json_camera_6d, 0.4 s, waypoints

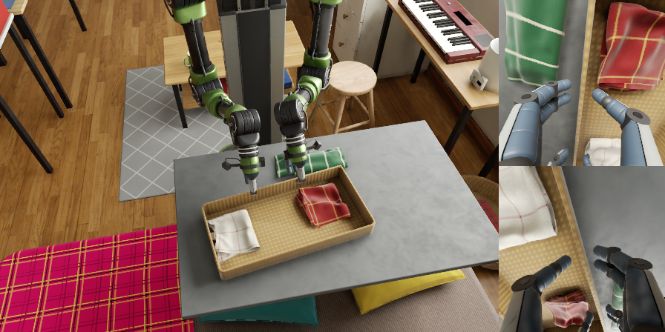R 8 66 1273, 6 63 78, -13 -77 63, 32, tips 0 -24 144, 12 25 146, -12 25 146. L 154 30 1301, 6 62 78, 30 73 -61, 30, tips 0 24 145, 12 -24 147, -12 -23 146. Base. Camera 1115, -5 -63 -78
{"right": {"position": [0.008, 0.066, 1.273], "rotation": [-0.990, 0.136, -0.040, -0.131, -0.766, 0.630], "gripper": 0.032, "thumb": [0.000, -0.024, 0.144], "index": [0.012, 0.025, 0.146], "middle": [-0.012, 0.025, 0.146]}, "left": {"position": [0.154, 0.030, 1.301], "rotation": [0.952, -0.270, 0.141, 0.298, 0.734, -0.610], "gripper": 0.030, "thumb": [0.000, 0.024, 0.145], "index": [0.012, -0.024, 0.147], "middle": [-0.012, -0.023, 0.146]}, "base": [0.000, 0.000, 0.000]}

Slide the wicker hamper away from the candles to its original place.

{"right": {"position": [0.006, 0.089, 1.297], "rotation": [-0.990, 0.134, -0.042, -0.130, -0.762, 0.634], "gripper": 0.026, "thumb": [0.000, -0.020, 0.144], "index": [0.012, 0.020, 0.145], "middle": [-0.012, 0.020, 0.145]}, "left": {"position": [0.154, 0.049, 1.322], "rotation": [0.953, -0.267, 0.145, 0.299, 0.731, -0.613], "gripper": 0.030, "thumb": [0.000, 0.024, 0.145], "index": [0.012, -0.023, 0.147], "middle": [-0.012, -0.023, 0.147]}, "base": [0.000, 0.000, 0.000]}
